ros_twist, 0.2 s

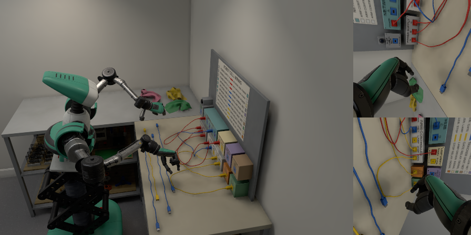R 559 -346 108, 26 -65 -71, 93 37 1, 17, tips 15 25 125, 15 70 126, 7 43 74, -10 40 66, -21 39 60. L 574 237 135, 22 67 -71, -95 31 -1, 17, tips 15 -24 125, 15 -70 126, 6 -43 74, -10 -40 66, -22 -39 60. Base. Camera 335 -1532 1091, 17 86 -48, 98 -20 -1

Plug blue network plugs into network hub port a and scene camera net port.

right_twist: {linear: {x: -0.029, y: -0.051, z: -0.094}, angular: {x: 0.02, y: -0.02, z: -0.62}}
right_gripper: {position: 0.017}
right_thumb: {thumb_x: 0.000, thumb_y: 0.000, thumb_z: 0.000}
right_index: {index_x: 0.000, index_y: 0.000, index_z: 0.000}
right_middle: {middle_x: 0.000, middle_y: 0.000, middle_z: 0.000}
right_ring: {ring_x: 0.000, ring_y: 0.000, ring_z: 0.000}
right_little: {little_x: 0.000, little_y: 0.000, little_z: 0.000}
left_twist: {linear: {x: -0.029, y: 0.107, z: -0.122}, angular: {x: 0.02, y: -0.01, z: 0.68}}
left_gripper: {position: 0.017}
left_thumb: {thumb_x: 0.000, thumb_y: 0.000, thumb_z: 0.000}
left_index: {index_x: 0.000, index_y: 0.000, index_z: 0.000}
left_middle: {middle_x: 0.000, middle_y: 0.000, middle_z: 0.000}
left_ring: {ring_x: 0.000, ring_y: 0.000, ring_z: 0.000}
left_little: {little_x: 0.000, little_y: 0.000, little_z: 0.000}
cmd_vel: {linear: {x: 0.000, y: 0.000}, angular: {z: 0.00}}
